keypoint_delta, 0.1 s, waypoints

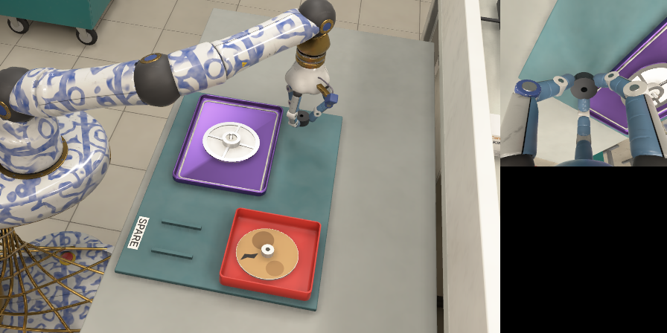R 173 973 1101, 1 100 0, -100 1 3, 28, tips 0 -22 145, 19 12 146, -19 11 146. Base. Camera 1057, 4 72 69, 100 -6 0

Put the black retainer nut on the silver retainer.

R487499497485500503513500496t500527485i465480474m535480473 B501501500
